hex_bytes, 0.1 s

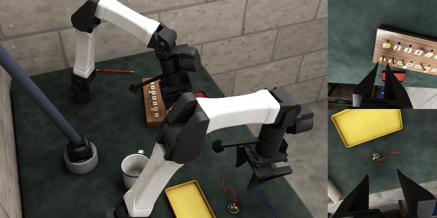R 211 825 619, -5 100 -3, -25 2 97, 75. L 6 865 944, 21 98 -1, -11 3 99, 22. Camera 1742, 0 68 73, 100 0 0

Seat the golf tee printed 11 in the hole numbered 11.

80080080080080080000084E7FE7C67FC7E4802B60
